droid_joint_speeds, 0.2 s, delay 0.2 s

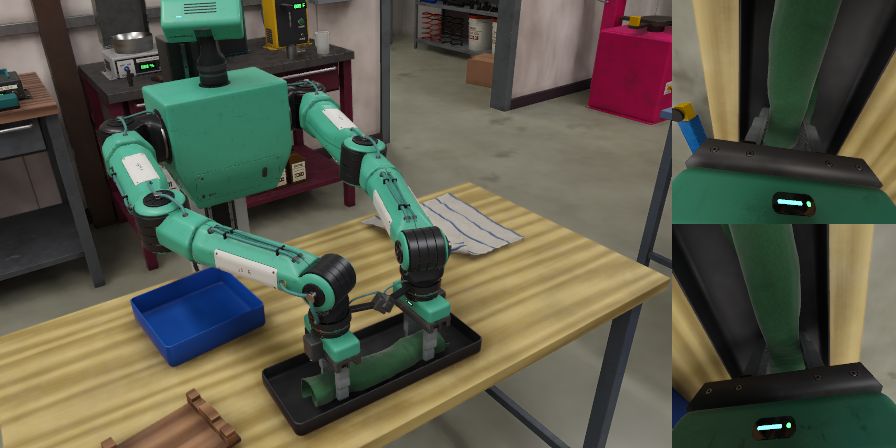R joints 86 7 -86 35 85 -88 -60, 815 -127 22, 1 0 -100, 100 -4 1, 43. L joints 87 -8 -84 13 83 -87 -70, 821 54 22, 1 0 -100, -100 3 -1, 43. Torso joints 506. Base. Camera 1462 -489 736, -76 44 -48, 53 85 -4

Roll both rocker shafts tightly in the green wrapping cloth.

[0.06, 0.30, -0.07, 0.68, -0.19, 0.27, 0.42, 0.64, 0.04, 0.43, -0.10, 0.94, -0.13, 0.27, 0.53, 0.64, 0.005, 0.000, 0.000, 0.00]
